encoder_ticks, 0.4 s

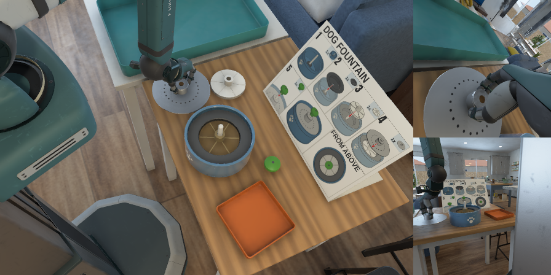R joints -11 81 110 -48 0, 473 97 80, 0 0 -100, 98 20 0, 36, tips 15 20 124, 22 71 125, 4 71 125. Torso joints 942. Base. Camera 55 -404 921, 36 32 -88, 71 -70 3
1921,2965,3303,1505,2046,36,15,20,124,22,71,125,4,71,125,942,0,0,2048

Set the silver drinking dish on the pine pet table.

1919,3042,3226,1505,2047,21,18,44,118,21,56,122,5,63,123,942,0,0,2048
